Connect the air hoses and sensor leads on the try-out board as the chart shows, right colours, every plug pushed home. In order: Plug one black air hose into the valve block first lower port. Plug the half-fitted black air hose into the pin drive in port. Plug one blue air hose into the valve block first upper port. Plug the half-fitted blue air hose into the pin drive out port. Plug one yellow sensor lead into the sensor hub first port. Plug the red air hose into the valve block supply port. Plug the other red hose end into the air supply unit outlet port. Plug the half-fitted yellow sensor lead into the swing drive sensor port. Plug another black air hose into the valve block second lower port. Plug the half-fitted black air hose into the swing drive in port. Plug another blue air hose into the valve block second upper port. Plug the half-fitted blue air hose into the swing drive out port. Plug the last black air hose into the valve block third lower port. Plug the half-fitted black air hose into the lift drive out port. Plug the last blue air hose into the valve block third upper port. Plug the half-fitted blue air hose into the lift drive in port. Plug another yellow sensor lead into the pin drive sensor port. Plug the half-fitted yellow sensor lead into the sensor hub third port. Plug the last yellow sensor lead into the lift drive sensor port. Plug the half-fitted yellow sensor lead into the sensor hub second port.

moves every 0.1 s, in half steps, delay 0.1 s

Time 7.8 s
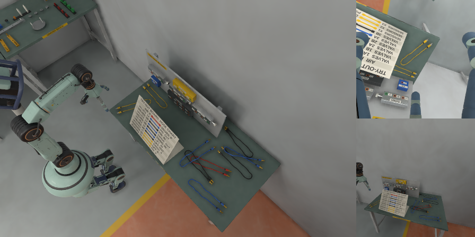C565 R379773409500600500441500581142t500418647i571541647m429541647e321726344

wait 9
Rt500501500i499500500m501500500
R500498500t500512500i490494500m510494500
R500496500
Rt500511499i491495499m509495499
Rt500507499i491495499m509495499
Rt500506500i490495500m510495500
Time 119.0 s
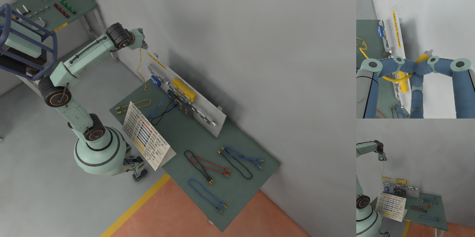C565 R454706451527575560595468498001t500492633i506504629m493508634e367689370

R579486431496538501500
R574490433496534501500
R547496457498522501500
R516502486498508499500
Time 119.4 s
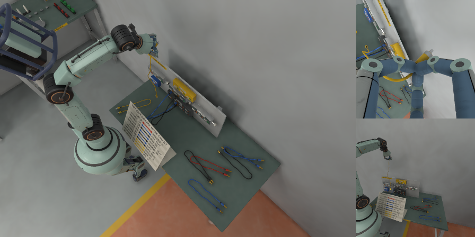C565 R468703439538577552593469479001t500493633i506504629m493508634e370689373

Rt500508494i496497497m510490491
R498500501t500507495i497498498m509491492
hold
hold
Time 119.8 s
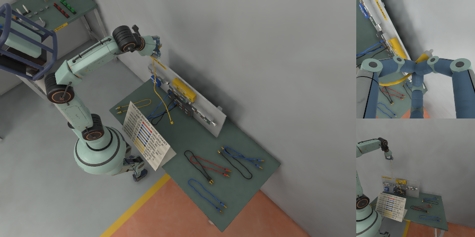C565 R469704438539577551592468477001t500492633i506504629m493508634e370689373

hold
hold
R531496469500514500500
R565494437498530499500
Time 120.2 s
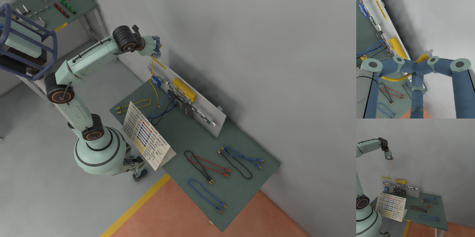C565 R469704437540577550592468476001t500492633i506504629m493508634e371689374

R579498424498534499500t500508495
R578502426501534498500t500509494i496497497m510490491
R577512426501532498500t500509493i495496496m512490490
R576524428499530498500t500510493i494496496m512489489
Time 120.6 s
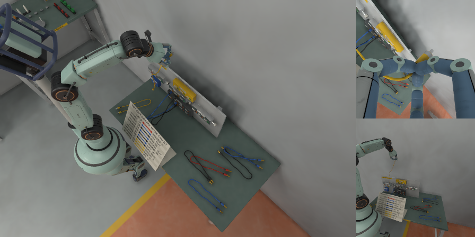C565 R486703421551577539583468455001t500493634i506504629m493508634e377689376

R575538431498526499500
R572552435499522502500
R566564441499518502500
R561572444498514501500
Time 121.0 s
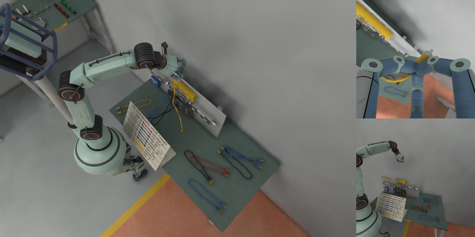C565 R502712406556577530574469441001t500493634i506504630m493508634e385691376

R556578449498512501500
R553580452499512502500
R548584455500510500500
R542590460498508499500
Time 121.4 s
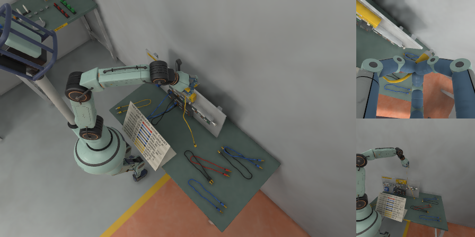C565 R514730395557578524569470435001t500493634i506504630m493508634e392692376

R529596469498506501500
R520600479
R507604489500504500500
R494606498499502502500
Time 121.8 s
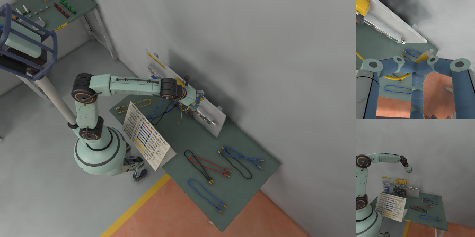C565 R520751388557579522567469433001t500493634i506504630m493508634e397694375

R481604509
R474602520501496502500
R466594534505494505500
R459588545506490508500t500509494i495497497m511490491
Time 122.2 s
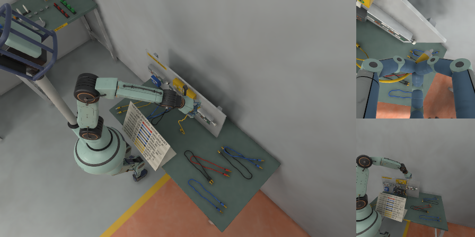C565 R516774391556580523569471433001t500493634i506504630m493508634e399694376

R452574555509486507500t500508494i496497497m510491491
R447566564511484507500t500508495i497498498m509491492
R445554572512480510500t500508494i496497497m510490491
R446548576514478510500t500509493i495497496m511490490
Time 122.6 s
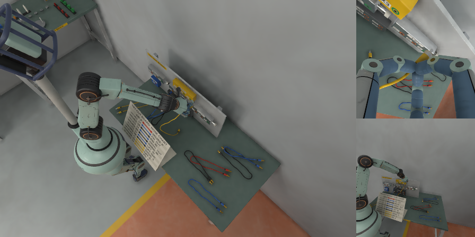C565 R505790404548581533577479439001t500493634i506504630m493508635e399695378

R445544578516478509500t500510493i494496495m512489489
R444542582517478507500
R450536577517480505500
R454532570517484505500
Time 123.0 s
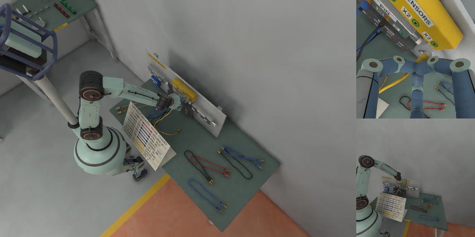C565 R491801424536578550587491452001t500493634i506504630m493508635e402696381

R458526561515486504500
R465522553512488503500
R474518541510492503500
R478514533508494502500t500508495i496498498m509491492
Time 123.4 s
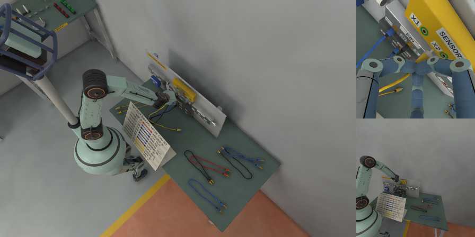C565 R484805435530575559591496458001t500493634i506504630m493508635e404697384

R485510523506496502500
R492506514504496501500
R496502507t500508494i496497497
hold
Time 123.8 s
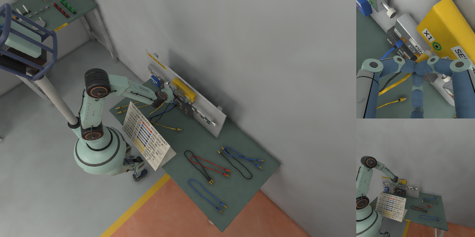C565 R481807440528573563592499461001t500493634i506504630m493508635e405698385

R500500500502500501500
hold
hold
R504500501499502502500
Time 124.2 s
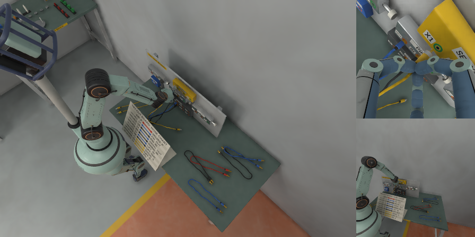C565 R481807440527573563592499461001t500493634i506504630m493508635e406698385

R510500503498502506500
R512502503498502508500
R510504501498504508500
R506502500
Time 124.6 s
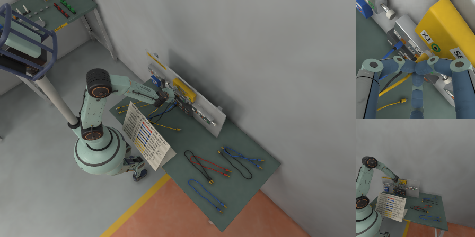C565 R483808440525575562591503459001t500493634i506504630m493508635e407699385

R502500501
hold
hold
hold
R501500502501500502500
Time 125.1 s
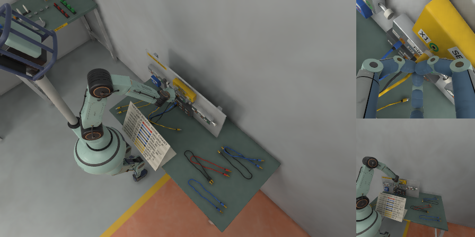C565 R483808440525575561591504458001t500493634i506504630m493508635e407699385

R503500505501500504500
R505498505499500504500
R507498506
R507500506503502497500
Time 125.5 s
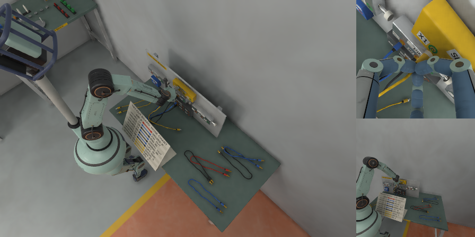C565 R484808441523575561591506458001t500493634i506504630m493508635e408699386

R508500508508504494500t500509494m510490491
R511500511511506491500t500509493i495496496m511490490
R517500515510506488500t500510493i494496495m512489489
R519500515t500511492i493496495m513489488
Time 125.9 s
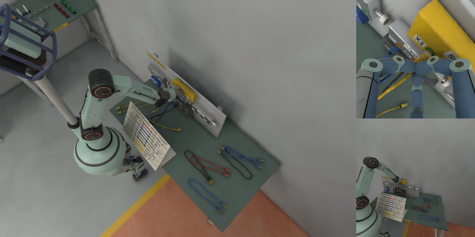C565 R485807443530570565589503455001t500492634i506504630m492507635e409700386

R517500515
R515500513
hold
hold
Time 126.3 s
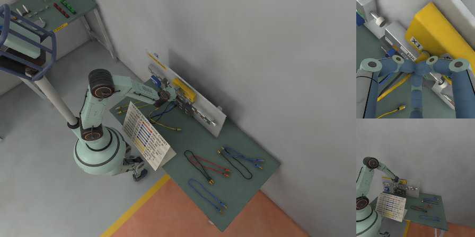C565 R486807443531569565589502455001t500491634i506503630m492507634e409700386

hold
hold
R507500506
R499500502
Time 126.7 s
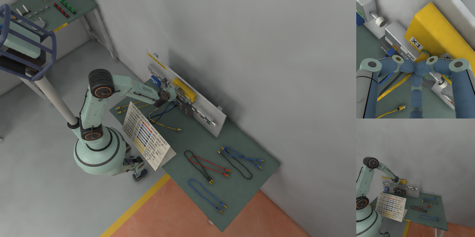C565 R486807443531569565589502455001t500491634i506503630m492507635e409700386

R498500499
R499500498m513490489
R499500498t500506494i498498497m508492491
Rt500496498i505503501m498498496
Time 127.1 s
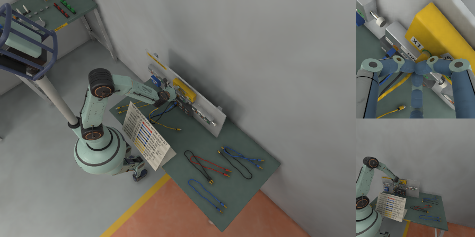C565 R485807443531569565589502455001t500492634i506504630m493507634e408699386

Rt500489499i510506502m491502498
Rt500488500i510506503m490502499
Rt500491500m491503500
Rt500497500m496502500
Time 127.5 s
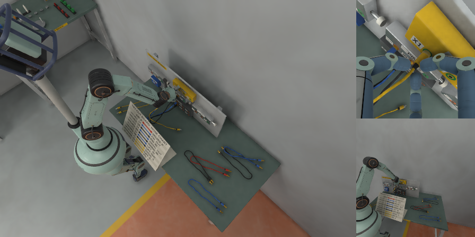C565 R485807443531569565589502455022t500480633i516509633m483509632e408699386

Rm499501500
R500498500
R499494498
R496488493
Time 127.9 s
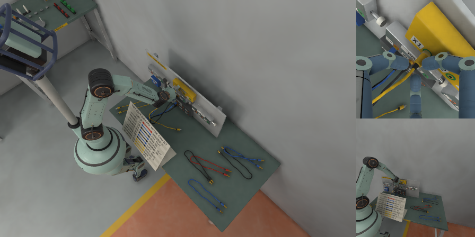C565 R485806442531569565589502455023t500480633i516510633m483510632e408699386

R495480486
R495474480
R494472478
R491472479
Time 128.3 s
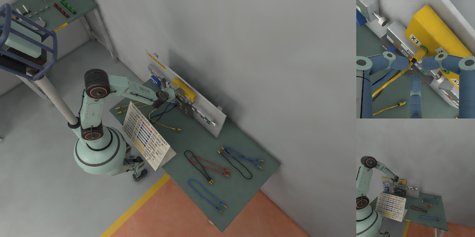C565 R484801438531569565589502455023t500480633i516510633m483510632e403697383

R494484486
R497494495
hold
hold
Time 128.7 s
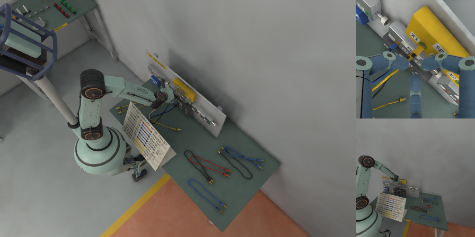C565 R483799437531569565589502455023t500480633i516510633m483510632e401696382

hold
hold
B495495500
B486487500
B478480500
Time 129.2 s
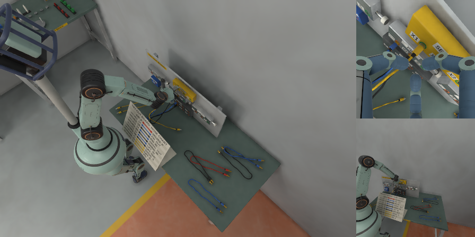C565 R483799433531569565589502455023t500480633i516510633m483510632e401696379

B475477500
B478479500
B486486500
R502502507500500500500
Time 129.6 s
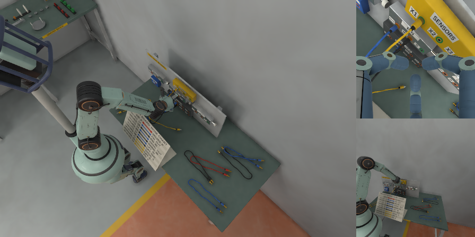C565 R482799420531569566589502455023t500480633i516510633m483510632e400696366

hold
hold
hold
hold
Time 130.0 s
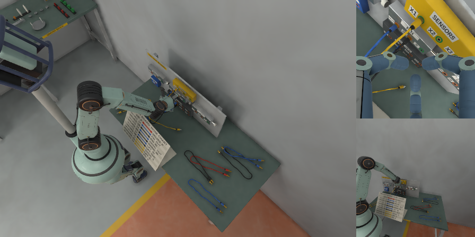C565 R483799422531569565589502455023t500480633i516510633m483510632e401696366

hold
hold
R514512487497504503500
R527524470496508505500
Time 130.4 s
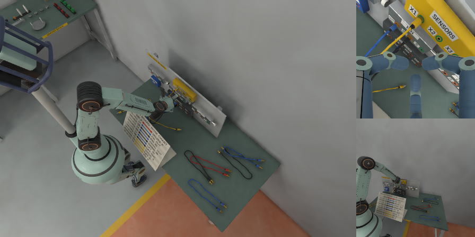C565 R485801419531570564588503453023t500480633i516510633m483510632e402696366

R541536455496510507500
R552542448493512509500
R558548439493516511500
R559550435491516510500
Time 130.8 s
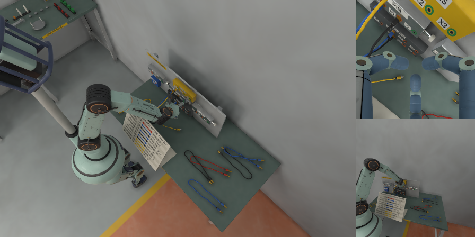C565 R494809409532574559584507446023t500480633i516510633m483510632e412701365

R559550435492514508500
R562552434492514508500
R562552434490516506500
R559550435491514504500
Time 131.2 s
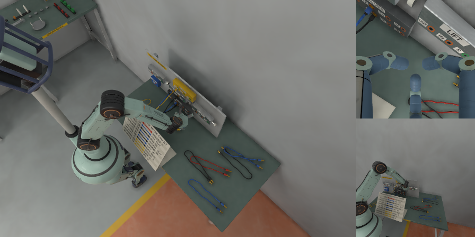C565 R509822392533580549576508436023t500480633i516510633m483510632e425709362

R559550435491514504500
R561548436491514504500
R562550434489512501500
R562550434489512501500
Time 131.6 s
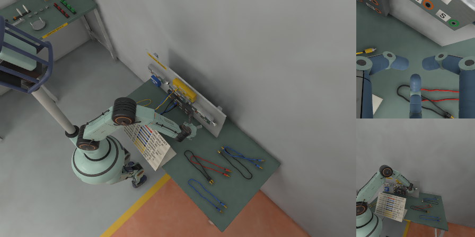C565 R522833378535584541570505429023t500480633i516510633m483510632e436718358

R562550434490512499500
R562550434490510497500
R562550432490510497500
R562548434490510497500
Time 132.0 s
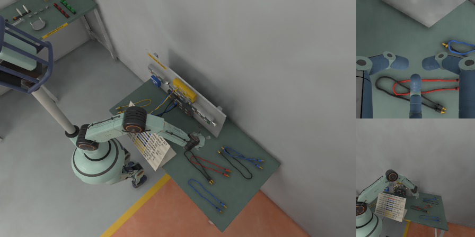C565 R536844363538587532565500424023t500480633i516510633m483510632e446730352

R559548435488508497500
R560548434489508495500
R562548434489508493500
R560548434488506492500
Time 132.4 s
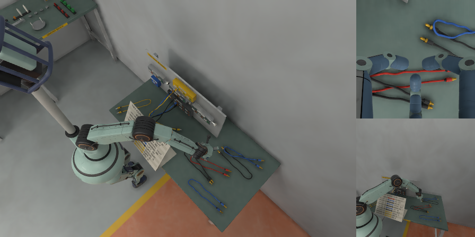C565 R547854350542588524561493421023t500480633i516510633m483510632e453745346

R560548434486506492500
R562546434486506490500
R559544435489506489500
R557544437489506489500
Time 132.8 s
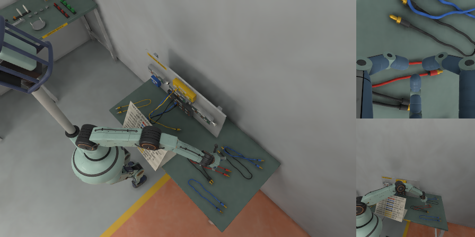C565 R562865333548587514556481420023t500480633i516510633m483510632e459762341

R550542445489506489500
R546540453491506487500
R535532464495506488500
R526526474496504491500
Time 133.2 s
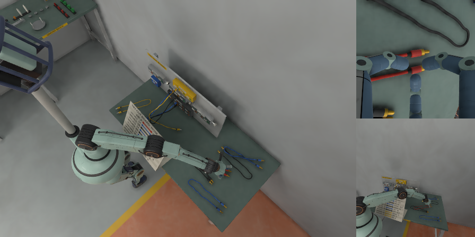C565 R570872324554584507552474419023t500480633i516510633m483510632e460780337

R517518482498504493500
R511512489
R506506493501502498500
hold
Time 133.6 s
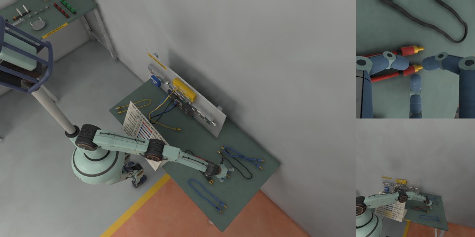C565 R573875321557582506549472418023t500480633i516510633m483510632e460787335

hold
hold
R493502502
R487504503
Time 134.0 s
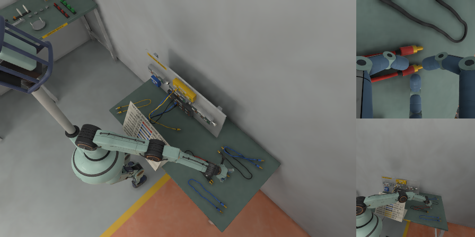C565 R572875321557582506549472418023t500480633i516510633m483510632e460786335

R485504500500498500500
R485508500
R490510499
R496514501
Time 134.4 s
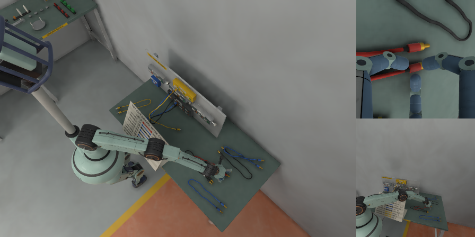C565 R569877321557582506550472418023t500480633i516510633m483510632e460782335

R500518500
R500516500
R500510500498502499500
R501506498498508499500
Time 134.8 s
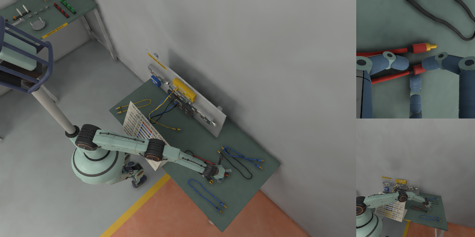C565 R569880321557582505549471418023t500480633i516510633m483510632e460785335

R499504498500524500500
R499504498500538500500
R499504498498544499500t500501500
R501504498498544499500
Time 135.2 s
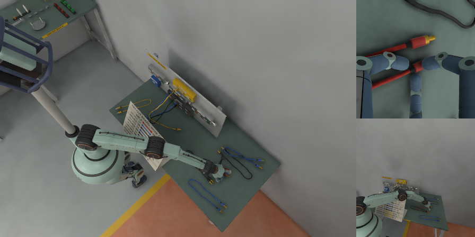C565 R569880320556582490525472408022t500481632i516510633m483510632e461782339

R501504496498546499500
R501504496498544499500t500499500
R501502496498528499500
hold
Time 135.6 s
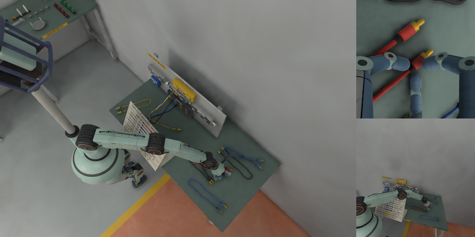C565 R569880320553582478504472404022t500481632i516510633m483510632e461784344

R501504498498504499500t500499501
Rt500499501
hold
hold
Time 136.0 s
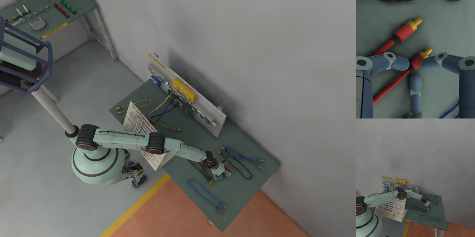C565 R569880319553582477502471404022t500481632i516510633m483510632e461784344

R504510499
R506516502500498500500t500504501i496497500m504498500
R504516501t500504501
Rt500504501i496497500
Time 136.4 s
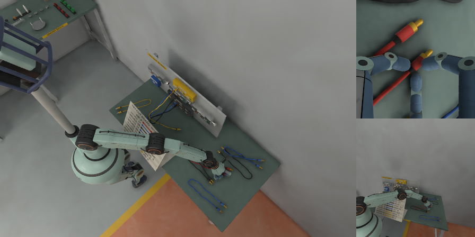C565 R569880320553582478503472404017t500484632i514508633m486510632e461785344

Rt500504500i499500499m503497500
Rt500504500i500501500m503497500
Rt500499500m503497500
Rm503497500
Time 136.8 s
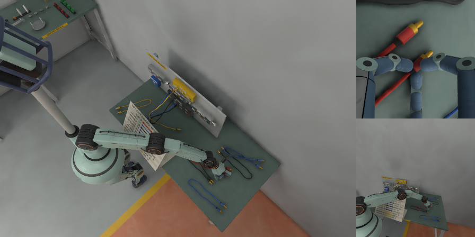C565 R569880320553582478503472404013t500487632i514508632m489508633e461786344

Rt500501499i498499499m502498498
Rt500504499i495497498m503497497
Rm503497497
hold
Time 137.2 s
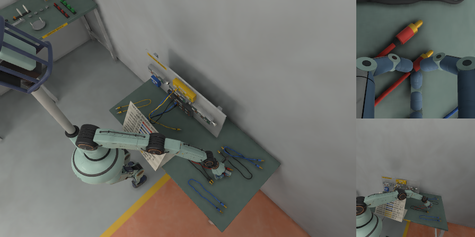C565 R569880320553582478503472404011t500487633i513507631m490508632e461786344

R499506498
R497498497
R499488498
R501480498m504497498
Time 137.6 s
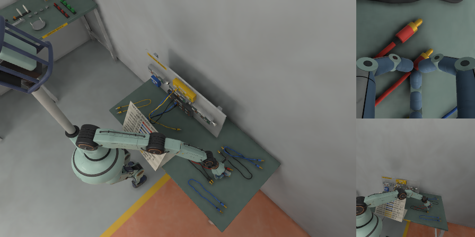C565 R569879320553582477503472404007t500488632i510506630m490506632e461784344

R500472500t500503498i498499499m504497498
R500472500
R500480500t500504498
Ri498499500
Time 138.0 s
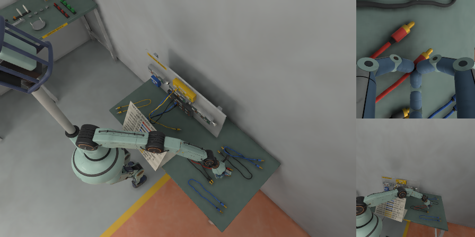C565 R569874320553582477503471404006t500489632i509505630m490506632e461779344

Rm504497497
hold
hold
R506480493498500499500t500505497i497499499m506496496
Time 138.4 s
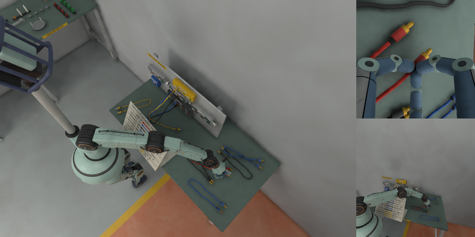C565 R569874320553582477503471404005t500489633i509505630m490506632e461779344

R513456485497500497500t500506497i496498498m507495495
R518430478497500497500t500506496m508495494
R520416474495500496500i496497498
R517404478495500496500t500506496i497498499m508494494
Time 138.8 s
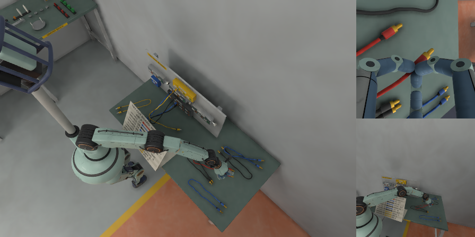C565 R573860315555580475502469405003t500490633i506504629m491507633e461772343

R511398484497498497500
R502392492498496499500
R496392501500492500500
R492394508499492502500
